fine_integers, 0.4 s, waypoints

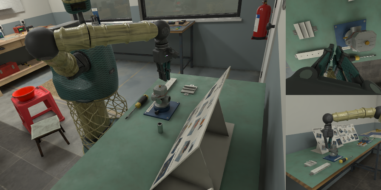R 682 -171 141, 0 1 -100, -48 -88 -1, 8. Camera 1047 -978 574, -46 73 -51, 88 46 -13
68237,-17147,14103,-30357,7826,32,792

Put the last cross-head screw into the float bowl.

69415,-27380,17867,-26785,16404,176,674
